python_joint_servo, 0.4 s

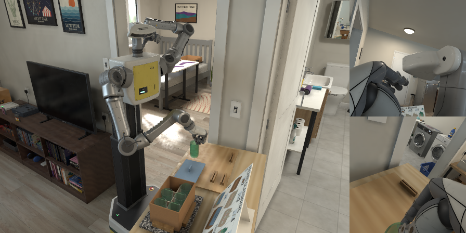R joints 25 16 -48 119 24 -81 33, 497 48 135, -14 16 -98, 80 60 -1, 0, tips 17 43 134, 18 56 135, 7 47 73, -11 44 64. L joints 54 120 74 139 -43 71 -52, 53 94 679, 36 -80 -48, -88 -11 -47, 104, tips 9 10 133, 25 -112 135, 6 -113 135, -11 -113 131. Torso joints 922. Camera 1196 -1059 904, -57 71 -41, 78 63 0
right.servo_j([0.432, 0.281, -0.830, 2.073, 0.418, -1.422, 0.581])
right.gripper.move(0.000)
right.move_thumb(0.017, 0.043, 0.134)
right.move_index(0.018, 0.056, 0.135)
right.move_middle(0.007, 0.047, 0.073)
right.move_ring(-0.011, 0.044, 0.064)
left.servo_j([0.937, 2.094, 1.290, 2.423, -0.756, 1.242, -0.916])
left.gripper.move(0.104)
left.move_thumb(0.009, 0.010, 0.133)
left.move_index(0.025, -0.112, 0.135)
left.move_middle(0.006, -0.113, 0.135)
left.move_ring(-0.011, -0.113, 0.131)
torso.move(0.922)

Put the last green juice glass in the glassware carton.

right.servo_j([0.392, 0.367, -0.671, 2.199, 0.379, -1.557, 0.719])
right.move_thumb(0.020, 0.073, 0.119)
right.move_index(0.024, 0.026, 0.119)
right.move_middle(0.007, 0.047, 0.069)
right.move_ring(-0.011, 0.046, 0.060)
left.servo_j([0.937, 2.092, 1.290, 2.423, -0.756, 1.244, -0.916])
